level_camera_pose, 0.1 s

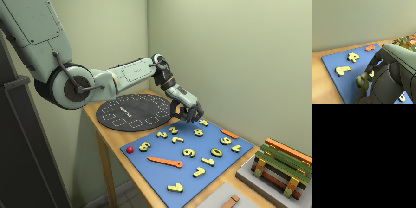R 123 373 596, 2 100 -1, 91 -2 -41, 24, tips 22 27 128, 22 87 130, 8 53 80, -13 50 72. Base. Camera 1270, 0 44 90, 100 0 0
R531593399502600499591498459024t500500500i500500500m500500500r500500500 B500500500

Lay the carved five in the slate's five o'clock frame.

R530593399502600499592498460020t500503499i500498500r500500501
